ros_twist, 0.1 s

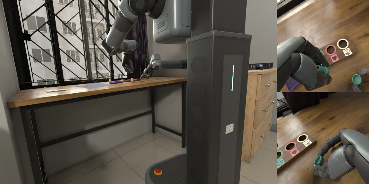R 587 -25 789, 40 58 -71, 71 -69 -15, 9, tips 18 29 124, 25 65 124, 6 45 63, -14 42 56. L 635 53 857, -36 -26 -90, -86 -27 42, 17, tips 17 -28 123, 25 -60 125, 6 -63 124, -14 -43 57. Base. Camera -447 493 854, 90 -41 -16, -43 -90 -5

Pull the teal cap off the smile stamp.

right_twist: {linear: {x: 0.001, y: 0.001, z: -0.029}, angular: {x: -0.06, y: 0.03, z: 0.06}}
right_gripper: {position: 0.000}
right_thumb: {thumb_x: 0.000, thumb_y: 0.000, thumb_z: 0.000}
right_index: {index_x: 0.000, index_y: 0.000, index_z: 0.000}
right_middle: {middle_x: 0.000, middle_y: 0.000, middle_z: 0.000}
right_ring: {ring_x: 0.000, ring_y: 0.000, ring_z: 0.000}
left_twist: {linear: {x: 0.024, y: 0.070, z: -0.014}, angular: {x: -0.01, y: -0.29, z: -0.62}}
left_gripper: {position: 0.002}
left_thumb: {thumb_x: 0.000, thumb_y: 0.000, thumb_z: 0.000}
left_index: {index_x: 0.000, index_y: 0.000, index_z: 0.000}
left_middle: {middle_x: 0.000, middle_y: 0.000, middle_z: 0.000}
left_ring: {ring_x: 0.000, ring_y: 0.000, ring_z: 0.000}
cmd_vel: {linear: {x: 0.000, y: 0.000}, angular: {z: 0.00}}
